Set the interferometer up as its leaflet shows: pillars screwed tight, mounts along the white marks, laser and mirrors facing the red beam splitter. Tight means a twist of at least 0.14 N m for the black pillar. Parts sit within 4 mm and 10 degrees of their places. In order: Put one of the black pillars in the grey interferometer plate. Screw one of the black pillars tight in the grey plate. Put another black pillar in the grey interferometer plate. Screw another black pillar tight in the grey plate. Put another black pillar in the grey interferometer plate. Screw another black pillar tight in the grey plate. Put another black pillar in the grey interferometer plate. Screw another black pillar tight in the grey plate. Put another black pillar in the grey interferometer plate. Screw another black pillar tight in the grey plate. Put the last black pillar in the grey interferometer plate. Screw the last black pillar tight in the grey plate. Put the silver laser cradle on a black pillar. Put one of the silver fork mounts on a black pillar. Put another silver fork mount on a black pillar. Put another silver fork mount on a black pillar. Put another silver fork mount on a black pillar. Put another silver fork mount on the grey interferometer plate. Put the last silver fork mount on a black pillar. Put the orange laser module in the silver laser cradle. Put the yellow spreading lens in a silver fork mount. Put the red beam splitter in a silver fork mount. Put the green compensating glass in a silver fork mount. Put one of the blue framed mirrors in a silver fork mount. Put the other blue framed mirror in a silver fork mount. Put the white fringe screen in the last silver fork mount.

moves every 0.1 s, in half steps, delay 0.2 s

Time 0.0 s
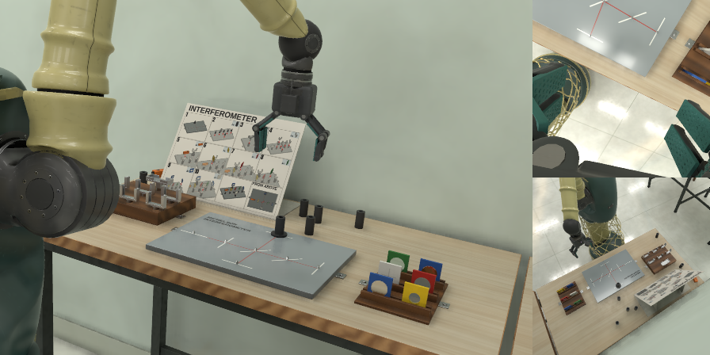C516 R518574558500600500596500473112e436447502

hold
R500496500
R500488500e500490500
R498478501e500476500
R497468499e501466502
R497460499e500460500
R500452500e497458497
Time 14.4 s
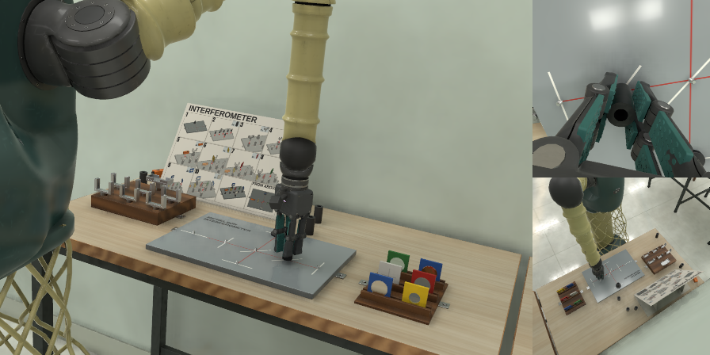C516 R525637586500600500459500591021e517459576

R498506501502608499500
R498504501500608500500
R498504501502610499500
R498504501502610499500
R498504501502610499500
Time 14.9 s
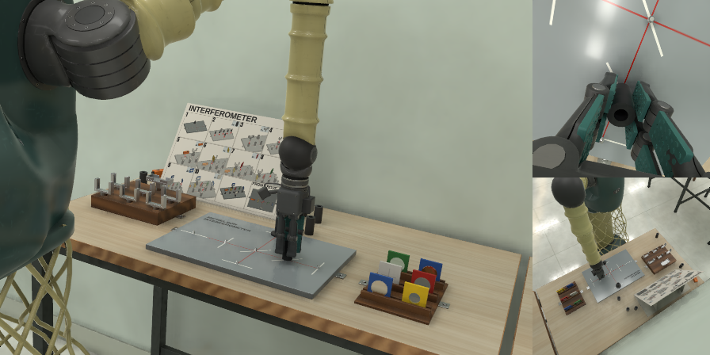C516 R525637586500600500557500582021e516459577

R498504501502610499500
R498504501502608499500
R498504501502608499500
R498504501502610499500
R498504501502610499500
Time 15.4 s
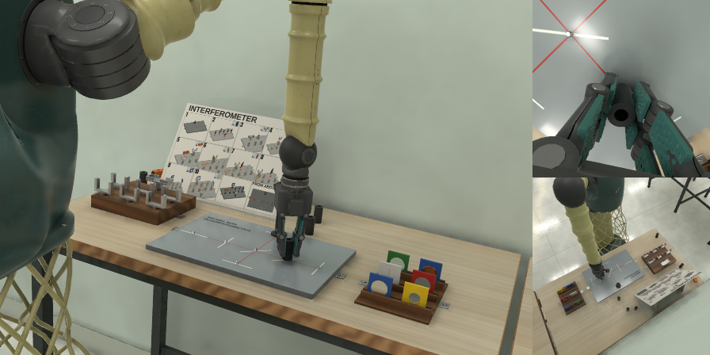C516 R525637586500600500600500503021e515459578

R498504501502610499500
R498504501502610499500
R499504503501608502500
R499504503501608502500e489504512
R499504503502610499500e488504515
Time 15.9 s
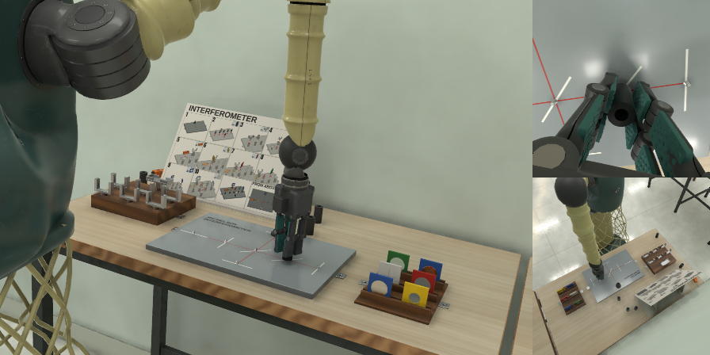C516 R525637586500600500545500411021e513459580

R499504503502610499500e483506519
R499504503502616499500e476506523
R499504503502612499500e463510534
R499504503502606499500
R499502503500604500500e466512529
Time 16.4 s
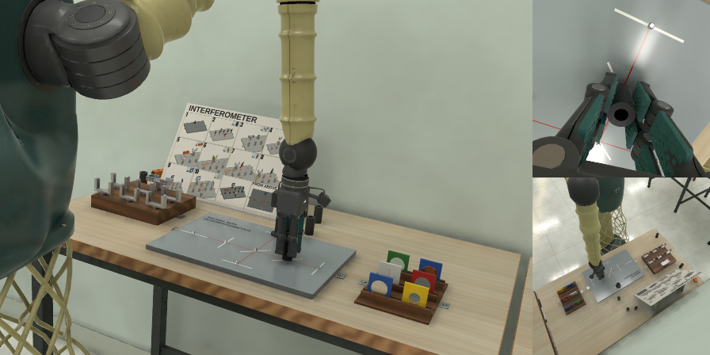C516 R525637586500600500446500416021e503460589

R499502503503604501500e464512530
R499502503502604499500
R499502503500570500500
R499502503500528500500
hold
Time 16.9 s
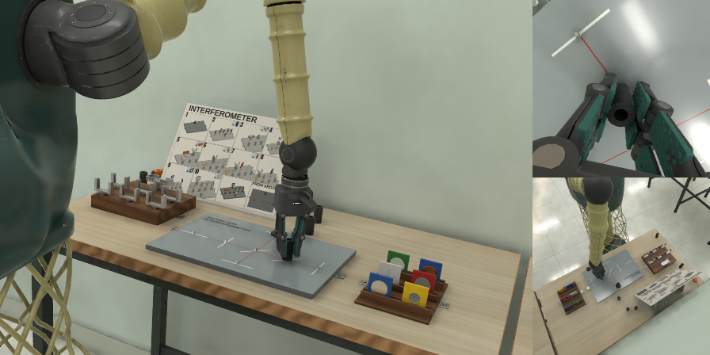C516 R525637586500600500401500484021e497462594

hold
R499500503500500500515
R499498503500492500513
R499498503500456500500e503496497
R500498500500418500500
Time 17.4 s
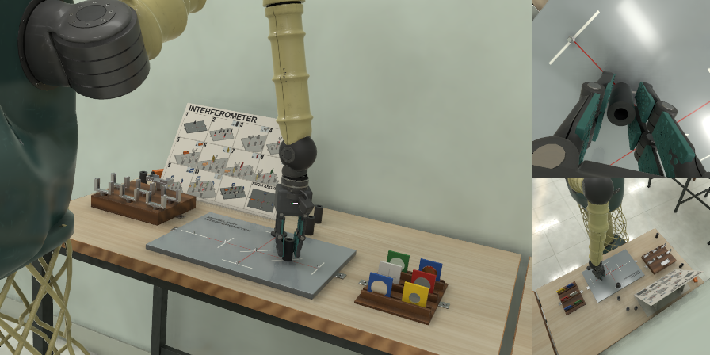C516 R525637586500600500401500488035e496462594

R499498498500400500500e533490473
R499498498500396500500
R499500498500394500500
R498500501500394500500
R500500500500392500500
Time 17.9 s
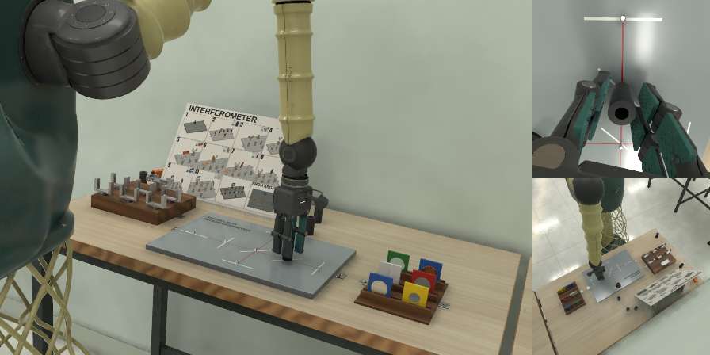C516 R525637586500600500449500414034e507459585

R498500501500392500500
R498498501499392498500
R498498501499392498500
R499500498498392501500
R499500498498392501500
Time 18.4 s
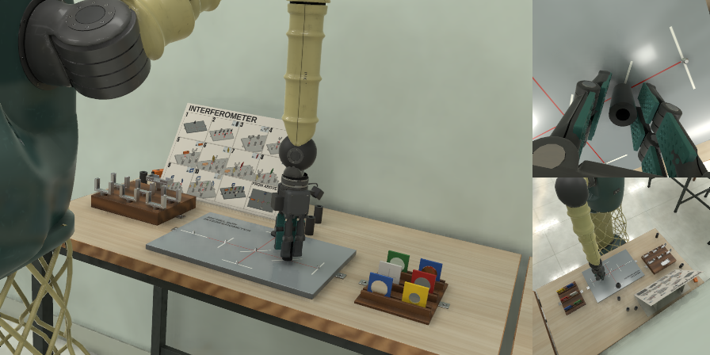C516 R525637586500600501549500413034e514459579

R498500501500392500500
R498500501500394500500
R499500498499394498500
R499500498499392498500
R498498501500392500500
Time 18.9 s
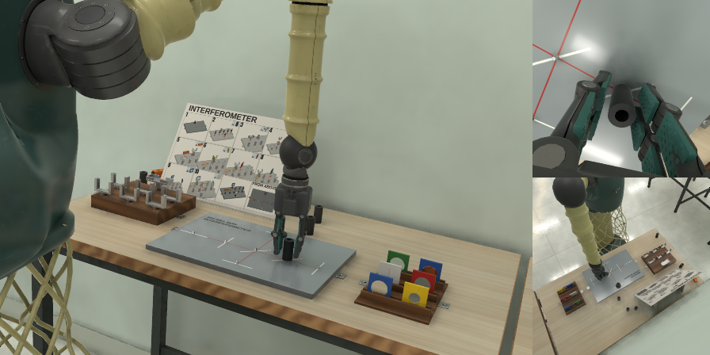C516 R525637586500600500600500499034e515459578

R500498500498394501500
R499500498498394501500
R498500501500392500500
R498498501500392500500
R500498500500392500500
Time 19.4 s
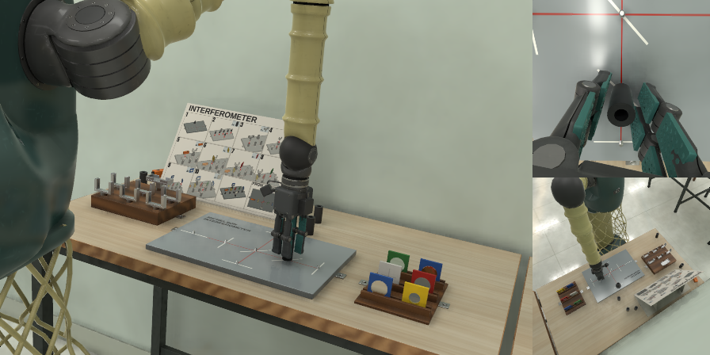C516 R525637586500600500551500586034e516459577

R500500500500392500500
R500500500500398500478
R498500501500468500500
R498500501500556500500
R498498501502600499500
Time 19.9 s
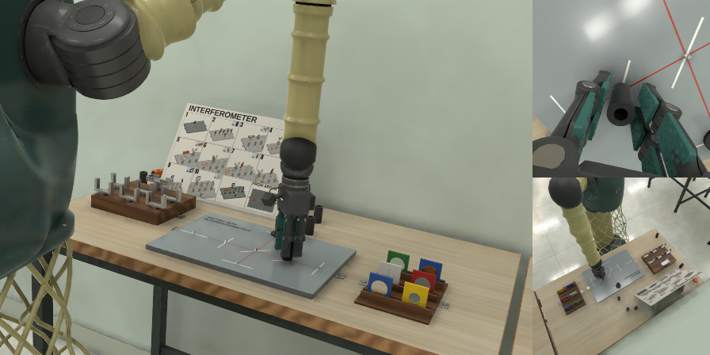C516 R525637586500600500473500596022e517459576

R498498501502610499500
R498498501500610500500
R498498501500610500500
R498498501500610500500
R498498501500608500500
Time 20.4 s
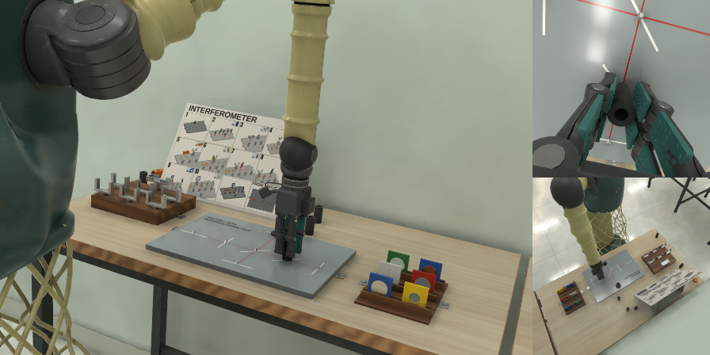C516 R525637586500600500559500581021e516459577

R498498501500608500500
R498498501502608499500
R498498501502608499500
R498498501500608500500
R499498503500608500500
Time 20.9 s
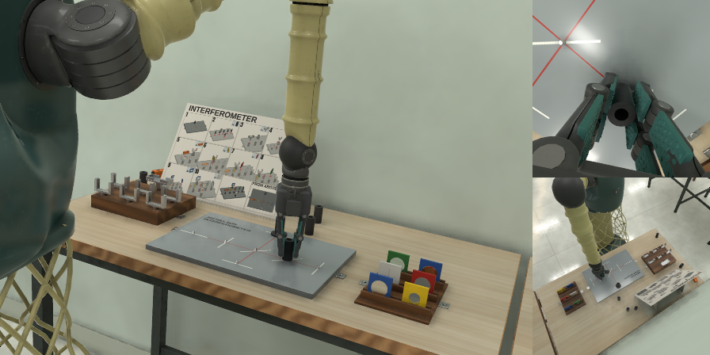C516 R525637586500600500598500478021e515459578

R499498503500608500500e492500507
R499498503502608499500e489500510
R499498503502608499500
R499498503502624499500
R499498503502628499500e482500515
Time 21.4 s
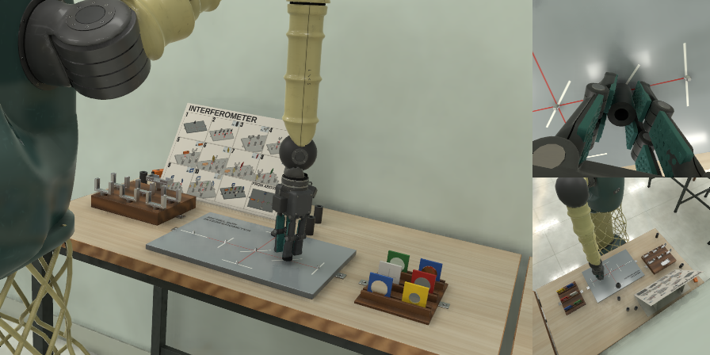C516 R525637586500600500538500408021e512459581

R499498503502612499500
R499498503502608499500
R499496503502606499500
R499496503502604499500
R499496503500602500500e455508535
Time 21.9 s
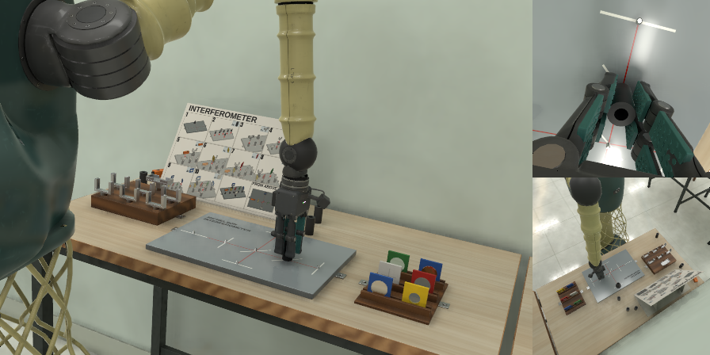C516 R525637586500600500433500426021e503460589

R499496503500600500500e458508532
R499496503502576499500
R499496503502534499500e489500506
hold
R499496503500500500500
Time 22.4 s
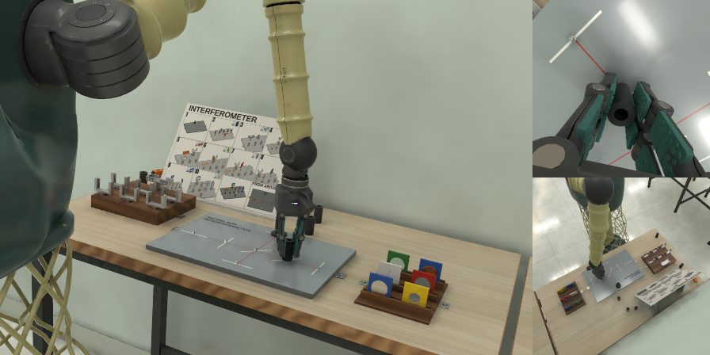C516 R525637586500600500400500490021e496462595

hold
hold
hold
R499496503500456500514
R499496503500412500513
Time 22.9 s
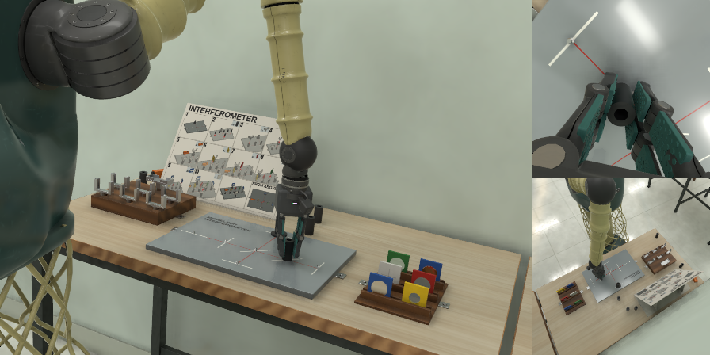C516 R525637586500600500400500492021e494463596

R498498501500396500500e533488473
R499500498500396500500
R499500498500394500500e548490462
R499500498500392500500
R499500498500392500500
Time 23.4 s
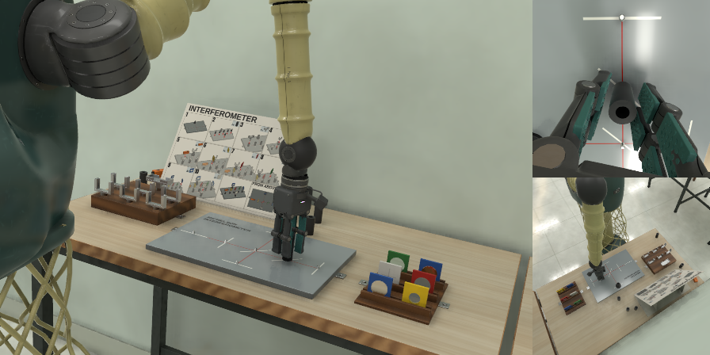C516 R525637586500600500447500415034e504460588

R500500500500392500500
R498498501500392500500
R496498501499392498500
R498498501499392498500
R500500500498392501500
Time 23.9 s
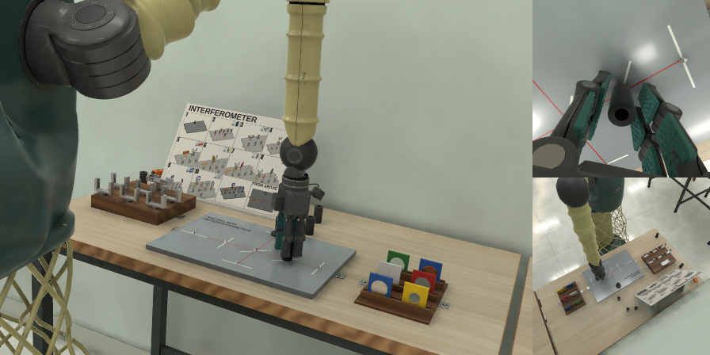C516 R524637586500600500547500412034e514459579

R499500498498392501500
R499500498500392500500
R500498500500392500500
R499498498500394500500
R498500501499394498500
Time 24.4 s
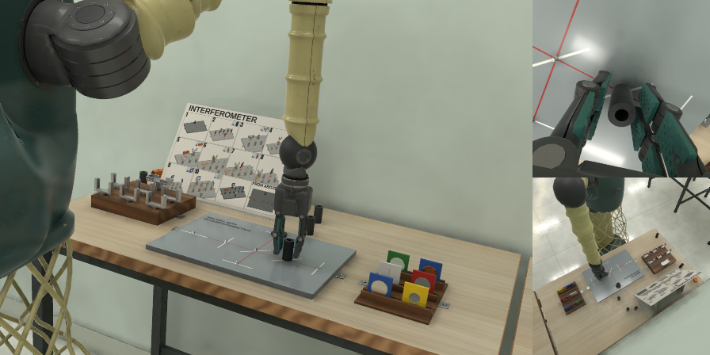C516 R525637586500600500600500497034e515459578

R498500501499392498500
R498500501500392500500
R499498498500392500500
R499498498500392500500
R500500500498394501500
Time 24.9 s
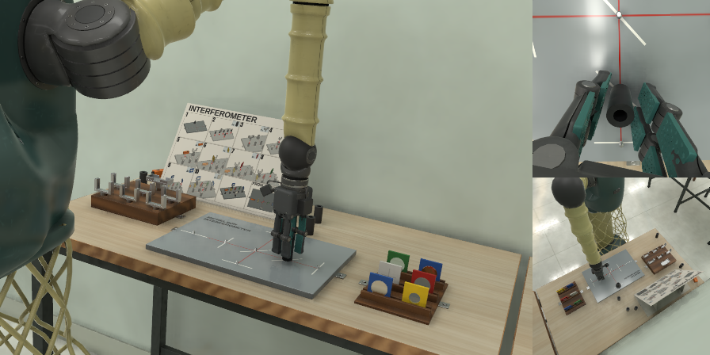C516 R525637586500600501553500585034e516459577

R498500501497394499500
R498500501500396500478
R498498501500458500500
R500498500502548499500
R499498503502598499500
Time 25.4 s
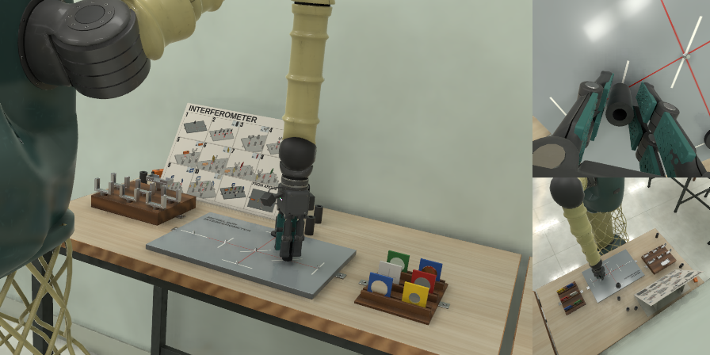C516 R525637586500600500472500596022e517459576

R498498501500610500500
R498498501500610500500
R498498501500610500500
R498498501500610500500
R498498501500610500500
